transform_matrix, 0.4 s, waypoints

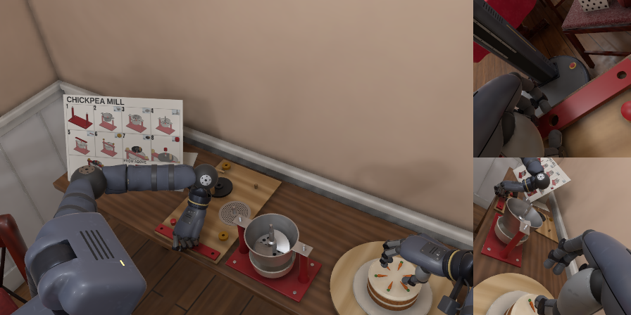R 584 -263 228, 3 34 -94, 7 94 34, 36, tips 15 21 124, 24 73 126, 6 72 125, -10 40 66, -21 39 60. L 426 287 7, 0 0 -100, 98 19 0, 13, tips 17 -27 106, 17 -66 108, 6 -44 65, -10 -42 58, -21 -41 53. Camera -11 -473 1096, 49 56 -67, 70 -71 -9
right matrix: -0.997 0.071 0.029 0.584 0.077 0.937 0.341 -0.263 -0.003 0.342 -0.940 0.228; gripper: 0.036; thumb: 0.015 0.021 0.124; index: 0.024 0.073 0.126; middle: 0.006 0.072 0.125; ring: -0.010 0.040 0.066; little: -0.021 0.039 0.060
left matrix: -0.185 0.983 0.004 0.426 0.983 0.185 0.003 0.287 0.002 0.004 -1.000 0.007; gripper: 0.013; thumb: 0.017 -0.027 0.106; index: 0.017 -0.066 0.108; middle: 0.006 -0.044 0.065; ring: -0.010 -0.042 0.058; little: -0.021 -0.041 0.053

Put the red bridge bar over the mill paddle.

right index: 0.023 0.073 0.126; middle: 0.005 0.072 0.125
left matrix: -0.186 0.983 0.005 0.430 0.983 0.186 0.002 0.277 0.001 0.005 -1.000 0.071; gripper: 0.000; thumb: 0.018 -0.037 0.103; index: 0.019 -0.057 0.104; middle: 0.006 -0.045 0.064; ring: -0.011 -0.043 0.057; little: -0.021 -0.041 0.052
